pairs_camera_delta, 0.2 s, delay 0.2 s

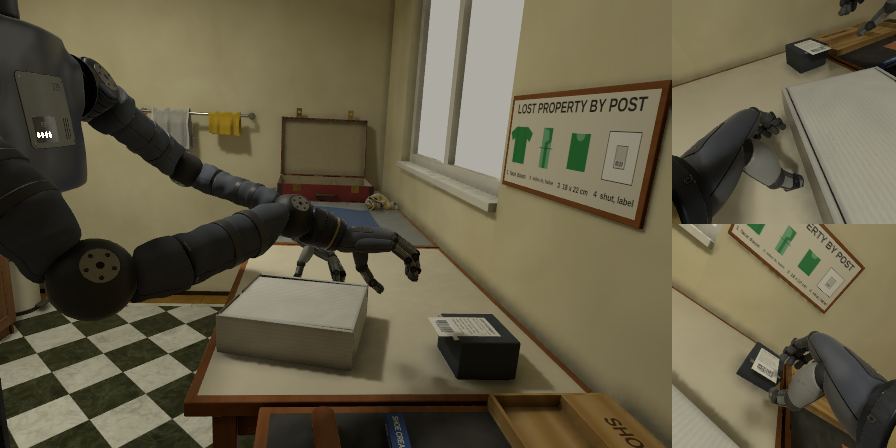R 105 99 794, 44 85 30, 89 -46 -1, 46, tips 15 16 124, 21 77 125, 4 77 125, -13 78 122, -28 79 110. L -47 149 1054, -12 95 -28, -99 -9 11, 78, tips 15 -1 125, 21 -94 126, 4 -93 125, -12 -94 121, -27 -93 108. Base. Camera 442, 5 -97 -23

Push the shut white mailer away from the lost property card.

R: position x=+0 y=+0 z=+0 grip=+1 thumb thumb_x=+1 thumb_y=-1 thumb_z=+0 index index_x=+0 index_y=+0 index_z=+0 middle middle_x=+0 middle_y=+0 middle_z=+0 ring ring_x=+0 ring_y=-1 ring_z=+0 little little_x=+0 little_y=+0 little_z=+0 | L: position x=-4 y=-2 z=-13 rotation rx=-0.1 ry=+0.0 rz=-1.0 grip=+1 thumb thumb_x=+0 thumb_y=-1 thumb_z=+0 index index_x=+0 index_y=+0 index_z=+0 ring ring_x=+0 ring_y=+1 ring_z=+1 little little_x=+0 little_y=-1 little_z=-1 | base forward=+0 left=+0 turn_left=+0.0
